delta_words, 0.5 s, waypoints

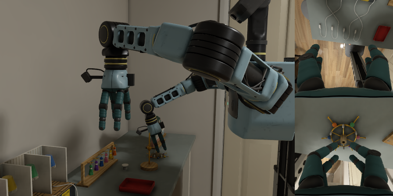R 72 441 1455, 33 94 2, -8 1 100, 28, tips 19 -22 131, 19 22 131, -19 22 131, -19 -22 131. L -81 159 769, 0 100 0, 14 0 99, 112, tips 19 66 131, 19 -66 131, -19 -66 131, -19 66 131. Base. Camera 1290, 0 13 99, 100 -1 0

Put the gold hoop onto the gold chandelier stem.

R right 1 down 18 tipaway 0 close 1t500499500i500500499m500500499r500500500 L right 0 tipaway 0 B500500500
